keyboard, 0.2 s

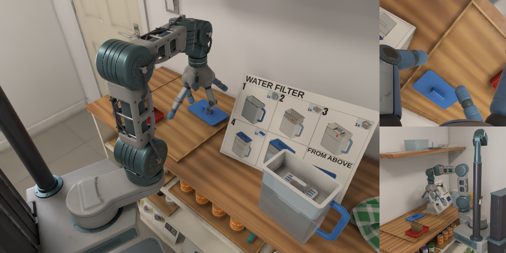R 5 571 782, 0 100 -1, -63 1 78, 67, tips 0 -43 157, 124 0 138, 0 43 157, -124 0 138. Base. Camera 749, -3 65 76, 100 5 0

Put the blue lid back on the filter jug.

> d9 f23 w41
